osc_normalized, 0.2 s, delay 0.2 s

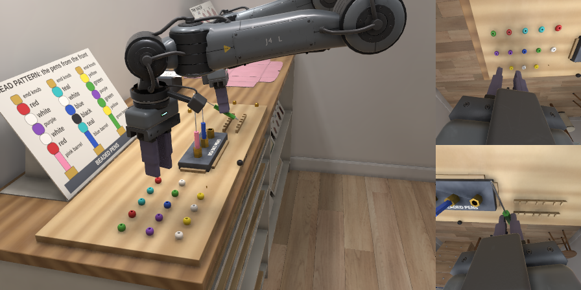R 297 -153 102, -16 7 -98, 13 -99 -9, 12. L 329 305 150, 0 0 -100, -30 -95 0, 27. Base. Camera 65 935 502, 21 -88 -42, -98 -21 -4

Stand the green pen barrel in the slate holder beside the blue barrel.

[0.014, 0.062, 0.057, 0.057, -0.215, 0.064, 0.82, 0.000, 0.000, 0.000, 0.000, 0.000, 0.000, 0.43, 0.000, 0.000, 0.000]
